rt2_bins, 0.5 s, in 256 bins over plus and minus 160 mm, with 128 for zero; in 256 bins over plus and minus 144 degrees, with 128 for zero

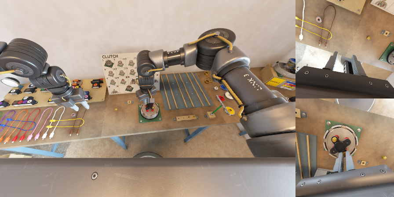R 475 8 112, 0 0 -100, -52 86 0, 9. L 386 346 193, 0 0 -100, 22 -98 0, 43. Base. Head 0 54. Camera 124 1 640, 58 0 -81, 0 -100 0

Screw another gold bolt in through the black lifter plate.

0 128 128 128 128 128 173 200 128 128 128 128 128 128 156 128 128 128 128 128
